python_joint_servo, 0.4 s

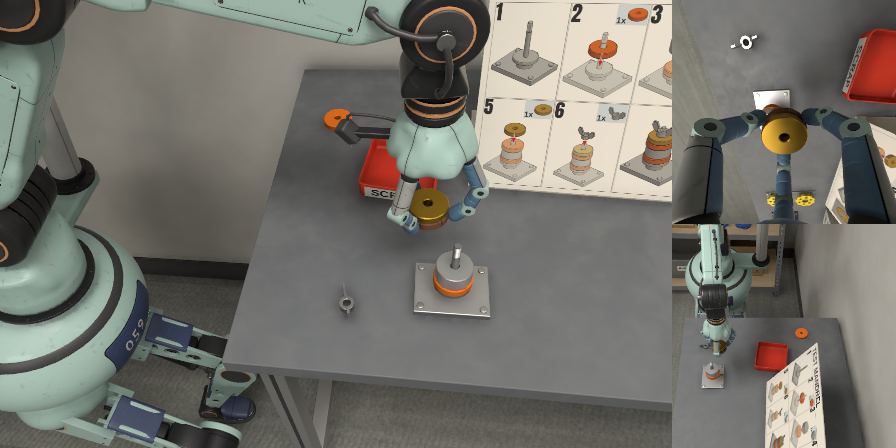R joints -5 18 77 -1 73 -52, 520 45 141, 0 0 -100, 54 84 0, 46, tips 0 -31 146, 27 15 146, -28 16 146. Torso joints 155. Base. Camera 511 -375 624, -16 62 -77, 99 14 -9
arm.servo_j([-0.091, 0.321, 1.351, -0.022, 1.273, -0.906])
arm.gripper.move(0.046)
arm.move_thumb(0.000, -0.031, 0.146)
arm.move_index(0.027, 0.015, 0.146)
arm.move_middle(-0.028, 0.016, 0.146)
torso.move(0.155)
base.move(0.000, 0.000, 0.000)

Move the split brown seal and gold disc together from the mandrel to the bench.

arm.servo_j([-0.207, 0.179, 1.652, -0.045, 1.123, -0.779])
arm.gripper.move(0.031)
arm.move_thumb(0.000, -0.021, 0.142)
arm.move_index(0.014, 0.007, 0.141)
arm.move_middle(-0.014, 0.008, 0.141)
